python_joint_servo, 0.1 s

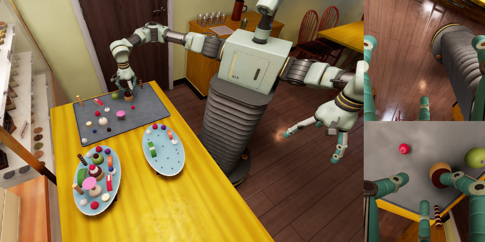R joints 111 91 -111 99 -125 111 -89, 345 -569 102, -1 2 -100, -48 -88 -1, 54, tips 0 -35 146, 30 18 146, -30 18 146. L joints 130 59 -101 112 -109 130 -62, 392 310 311, 0 0 -100, 35 -94 0, 142, tips 0 82 147, 71 -41 147, -71 -41 147. Torso joints 334. Base. Camera 925 108 766, -59 -32 -74, -51 86 4
right.servo_j([1.943, 1.585, -1.931, 1.727, -2.184, 1.936, -1.555])
right.gripper.move(0.054)
right.move_thumb(0.000, -0.035, 0.146)
right.move_index(0.030, 0.018, 0.146)
right.move_middle(-0.030, 0.018, 0.146)
left.servo_j([2.261, 1.022, -1.770, 1.947, -1.908, 2.262, -1.082])
left.gripper.move(0.142)
left.move_thumb(0.000, 0.082, 0.147)
left.move_index(0.071, -0.041, 0.147)
left.move_middle(-0.071, -0.041, 0.147)
torso.move(0.334)
base.move(0.000, 0.000, 0.000)

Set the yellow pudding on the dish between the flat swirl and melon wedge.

right.servo_j([1.914, 1.625, -1.934, 1.654, -2.192, 1.889, -1.503])
right.move_index(0.031, 0.018, 0.146)
